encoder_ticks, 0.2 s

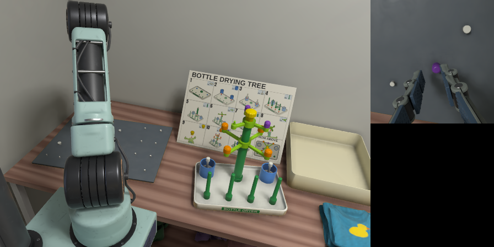R joints -27 45 9 86 -9 51 6, 504 303 70, -1 -1 -100, -54 84 -1, 30. Torso joints 341. Base. Camera -325 -262 747, 80 19 -57, 27 -96 5
1744,2556,2150,3024,1948,2627,2118,30,341,0,0,2048

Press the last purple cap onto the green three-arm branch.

1735,2567,2152,3021,1946,2618,2120,30,341,0,0,2048
